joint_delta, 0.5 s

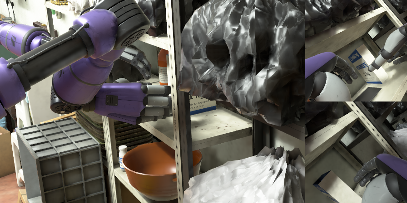R joints 114 -2 -123 116 -143 112 41, 773 8 111, 93 33 -18, 34 -94 0, 112, tips 26 13 218, 37 151 220, 7 151 219, -22 152 213, -46 145 194. L joints 104 65 -106 133 13 -34 82, 737 193 87, 51 -34 -79, -65 44 -62, 119, tips 33 -12 219, 37 -158 219, 7 -156 220, -22 -155 213, -48 -159 190. Torso joints 446. Camera 57 -1507 614, 39 87 -31, 90 -43 -7

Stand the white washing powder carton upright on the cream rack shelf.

Rt499500500i500500500m500501500r500500500l498507498 L500500500500500500500430t569332411i510409453m501395467r491404461l479444460
